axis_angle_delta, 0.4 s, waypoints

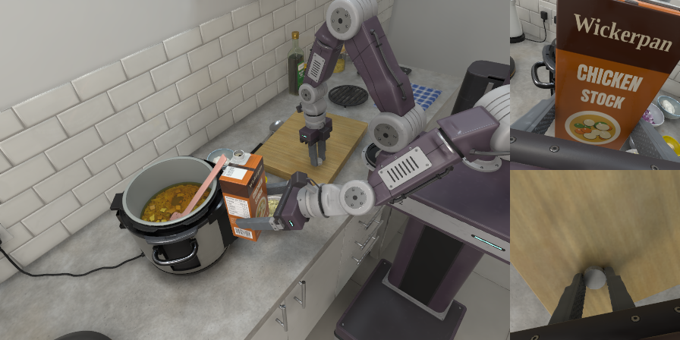R 41 -430 56, 1 11 -99, -100 8 0, 30. L 443 -347 239, 31 -85 -42, -94 -34 0, 91. Camera 755 32 807, -49 -55 -68, -67 73 -10

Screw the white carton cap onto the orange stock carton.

right position: -0.2 -0.1 2.7; gripper: 0.0
left position: -2.4 -0.7 -0.7; rotation: -0.03 0.08 -1.00 4.9; gripper: 8.2
